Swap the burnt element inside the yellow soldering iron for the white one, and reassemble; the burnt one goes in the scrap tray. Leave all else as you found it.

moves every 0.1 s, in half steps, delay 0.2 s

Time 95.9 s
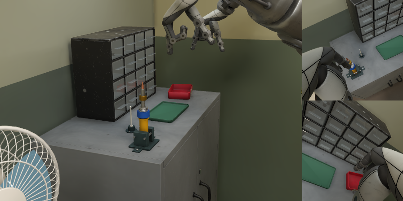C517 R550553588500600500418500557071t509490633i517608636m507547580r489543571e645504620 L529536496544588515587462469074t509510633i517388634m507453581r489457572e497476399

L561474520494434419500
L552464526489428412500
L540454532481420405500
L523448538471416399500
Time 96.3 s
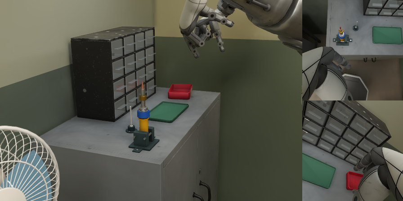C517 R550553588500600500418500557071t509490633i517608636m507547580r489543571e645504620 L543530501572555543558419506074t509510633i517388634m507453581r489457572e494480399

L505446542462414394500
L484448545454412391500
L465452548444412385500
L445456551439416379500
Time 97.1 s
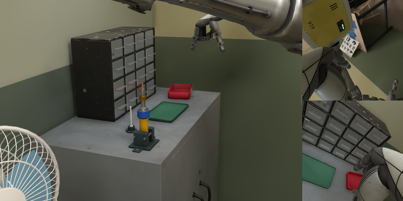C517 R550553588500600500418500557071t509490633i517608636m507547580r489543571e645504620 L531509524519526595403491522074t509510633i517388634m507453581r489457572e490493398

L335496562475424417500e492520506
L320512554479422434500e491518513
L314528539479424452500e492512515
L320546518474428466500e492508520
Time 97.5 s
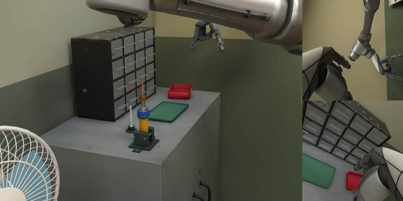C517 R550553588500600500418500557071t509490633i517608636m507547580r489543571e645504620 L497508538493546589424555466074t509510633i517388634m507453581r489457572e489496400

L340562500467436474500
L369576481459446475500e491512522
L398582467454454473500e492510524
L435588458452468470500e492508524
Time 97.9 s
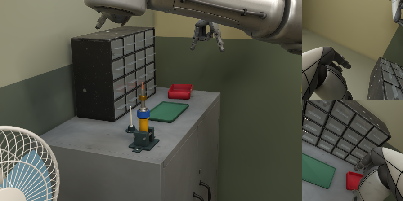C517 R550553588500600500418500557071t509490633i517608636m507547580r489543571e645504620 L460521540470568567467558426074t509510633i517388634m507453581r489457572e488495404

L464584453453478467500e493502526
L494576452455488466500
L520564455457498465500
L539550457463506465500e495496527
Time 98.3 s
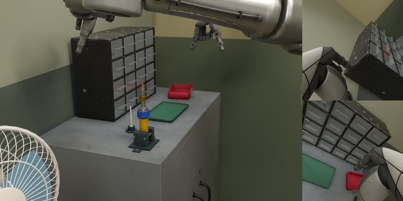C517 R550553588500600500418500557071t509490633i517608636m507547580r489543571e645503620 L447541530479592533496533406074t509510633i517388634m507453581r489457572e487496408

L552536461467512465500e497494526
L559522465473516467500e495496527
L559510471480518468500e496498524
L557502475484518468500e496498524
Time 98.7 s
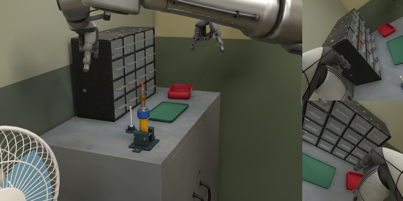C517 R550553588500600500418500557071t509490633i517608636m507547580r489543571e645504620 L457552521505600509496509400074t509510633i517388634m507453581r489457572e486495411

L554496478486518471500e497500521
L549488481490518476500e496500520
L541486484495516480500e497500517
L534488488497514484500e497502517
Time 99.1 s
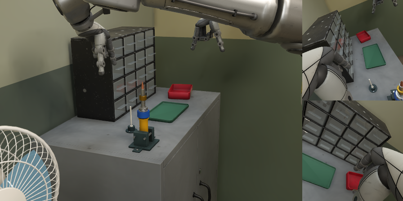C517 R550553588500600500418500557071t509490633i517608636m507547580r489543571e645503620 L470552515527596495484500401074t509510633i517388634m507453581r489457572e486494414

L525490492497510488500e497502517
L515490495498506492500
L509494496
hold
